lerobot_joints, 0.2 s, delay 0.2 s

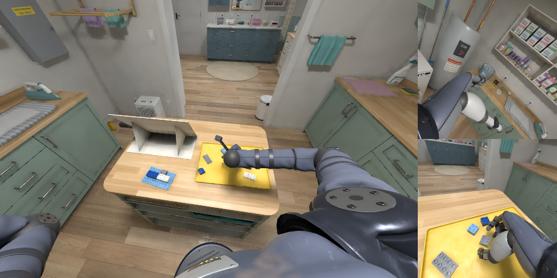R joints 38 54 -74 111 8 -85 146, 512 -303 81, 44 15 -88, 32 -95 0, 30, tips 15 16 124, 15 77 125, 6 44 74, -10 40 66, -21 39 60. L joints 53 16 32 133 -31 -102 64, 414 561 569, 89 35 -29, 38 -93 4, 96, tips 15 12 123, 21 -106 124, 4 -106 125, -13 -107 122, -28 -104 102. Torso joints 865. Base. Head -23 47. Camera 123 -31 705, 63 -26 -74, -38 -92 0
{"right_j1.pos": 38.3, "right_j2.pos": 53.9, "right_j3.pos": -73.8, "right_j4.pos": 110.9, "right_j5.pos": 7.8, "right_j6.pos": -84.7, "right_j7.pos": 146.1, "right_grip.pos": 31, "right_thumb_x.pos": 14.5, "right_thumb_y.pos": 15.8, "right_thumb_z.pos": 124.1, "right_index_x.pos": 15.0, "right_index_y.pos": 77.4, "right_index_z.pos": 124.9, "right_middle_x.pos": 6.0, "right_middle_y.pos": 43.9, "right_middle_z.pos": 73.7, "right_ring_x.pos": -9.7, "right_ring_y.pos": 39.8, "right_ring_z.pos": 65.9, "right_little_x.pos": -20.9, "right_little_y.pos": 38.6, "right_little_z.pos": 59.8, "left_j1.pos": 52.6, "left_j2.pos": 16.4, "left_j3.pos": 31.6, "left_j4.pos": 132.9, "left_j5.pos": -31.2, "left_j6.pos": -102.2, "left_j7.pos": 64.5, "left_grip.pos": 100, "left_thumb_x.pos": 15.0, "left_thumb_y.pos": 12.0, "left_thumb_z.pos": 123.1, "left_index_x.pos": 21.1, "left_index_y.pos": -105.7, "left_index_z.pos": 124.2, "left_middle_x.pos": 4.0, "left_middle_y.pos": -106.2, "left_middle_z.pos": 125.3, "left_ring_x.pos": -12.5, "left_ring_y.pos": -106.9, "left_ring_z.pos": 121.5, "left_little_x.pos": -28.1, "left_little_y.pos": -104.4, "left_little_z.pos": 102.2, "t1.pos": 864.6, "forward.pos": 0.0, "left.pos": 0.0, "turn_left.pos": 0.0, "pan.pos": -22.6, "tilt.pos": 47.4}

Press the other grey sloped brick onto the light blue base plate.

{"right_j1.pos": 36.9, "right_j2.pos": 53.0, "right_j3.pos": -73.4, "right_j4.pos": 109.1, "right_j5.pos": 6.6, "right_j6.pos": -85.4, "right_j7.pos": 148.8, "right_grip.pos": 31, "right_thumb_x.pos": 14.6, "right_thumb_y.pos": 15.4, "right_thumb_z.pos": 124.0, "right_index_x.pos": 15.0, "right_index_y.pos": 77.2, "right_index_z.pos": 124.9, "right_middle_x.pos": 5.9, "right_middle_y.pos": 44.0, "right_middle_z.pos": 73.6, "right_ring_x.pos": -9.7, "right_ring_y.pos": 39.9, "right_ring_z.pos": 66.0, "right_little_x.pos": -20.6, "right_little_y.pos": 38.5, "right_little_z.pos": 59.8, "left_j1.pos": 52.6, "left_j2.pos": 16.4, "left_j3.pos": 31.7, "left_j4.pos": 132.9, "left_j5.pos": -31.2, "left_j6.pos": -102.2, "left_j7.pos": 64.5, "left_grip.pos": 100, "left_thumb_x.pos": 15.0, "left_thumb_y.pos": 12.0, "left_thumb_z.pos": 123.1, "left_index_x.pos": 21.1, "left_index_y.pos": -105.7, "left_index_z.pos": 124.2, "left_middle_x.pos": 4.0, "left_middle_y.pos": -106.2, "left_middle_z.pos": 125.3, "left_ring_x.pos": -12.5, "left_ring_y.pos": -106.9, "left_ring_z.pos": 121.5, "left_little_x.pos": -28.1, "left_little_y.pos": -104.4, "left_little_z.pos": 102.2, "t1.pos": 864.6, "forward.pos": 0.1, "left.pos": 0.0, "turn_left.pos": 0.0, "pan.pos": -22.6, "tilt.pos": 47.4}
